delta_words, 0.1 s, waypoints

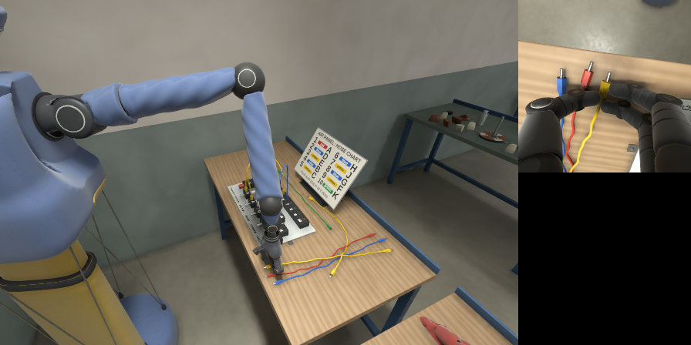R 32 976 697, 0 100 -1, -45 1 89, 4, tips 0 -17 158, 15 15 160, -15 4 160. Base. Camera 1847, -1 57 82, 100 2 0

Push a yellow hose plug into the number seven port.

R left 24 up 25 near 8 tipaway 0 close 4t500507497i500495498m500495497 B500501500
